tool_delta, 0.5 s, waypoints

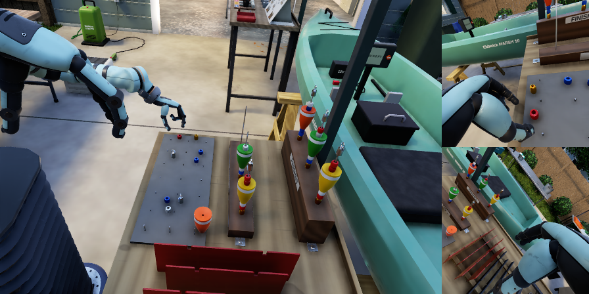R -141 170 232, 0 100 0, 99 0 14, 81, tips 13 -10 103, 18 89 104, 3 90 105. L -114 578 809, 24 87 -44, -88 0 -47, 24, tips 13 -14 104, 13 -64 105, 5 -36 62. Base. Camera 616, 5 63 77, 100 -7 0

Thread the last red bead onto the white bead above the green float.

R500500500 L505498512500500500496t500496500i500503500m500500499 B500500500
